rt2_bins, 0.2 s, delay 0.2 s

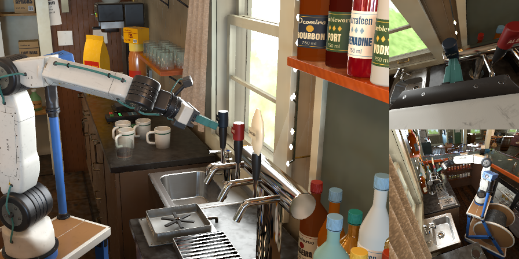R 813 163 1323, 63 62 -47, 70 -71 0, 0. Camera 1409 -1040 1739, -46 84 -30, 88 48 -1

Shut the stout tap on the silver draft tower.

0 104 136 121 125 131 128 255
